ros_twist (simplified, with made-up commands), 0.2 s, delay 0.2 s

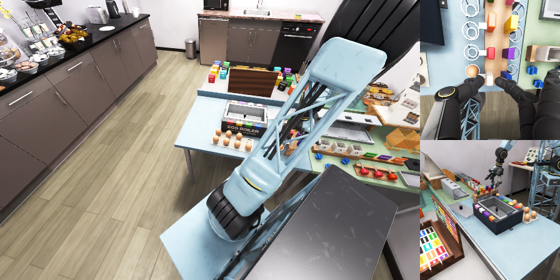R 126 -596 904, -4 -19 -98, -81 -57 14, 21, tips 0 -24 175, 30 120 161, 0 20 177, -30 121 161. Camera -2 153 1585, 48 -41 -77, -65 -76 0

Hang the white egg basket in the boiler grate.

twist: {linear: {x: 0.000, y: 0.000, z: -0.004}, angular: {x: 0.02, y: 0.00, z: 0.00}}
gripper: {position: 0.017}
thumb: {thumb_x: 0.000, thumb_y: 0.008, thumb_z: 0.000}
index: {index_x: 0.000, index_y: -0.006, index_z: 0.005}
middle: {middle_x: 0.000, middle_y: -0.014, middle_z: -0.002}
ring: {ring_x: 0.000, ring_y: 0.000, ring_z: 0.000}
